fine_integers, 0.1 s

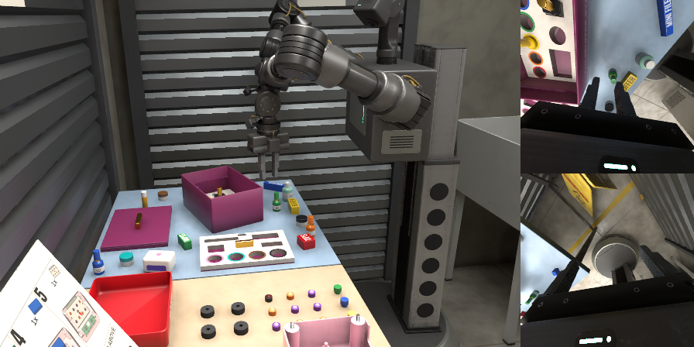R 420 -200 147, 0 0 -100, -41 -91 0, 110. L 436 205 115, 1 0 -100, -93 -36 -1, 28. Base. Camera 500 1444 553, -3 -94 -33, -100 4 -2
41995,-19989,14741,30704,-6616,-12,11000,43630,20511,11463,-25915,17696,-69,2807,0,0,0

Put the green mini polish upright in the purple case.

42023,-19994,14756,30701,-6615,-3,11000,41718,21043,9259,-25913,17795,70,2807,-3,0,0
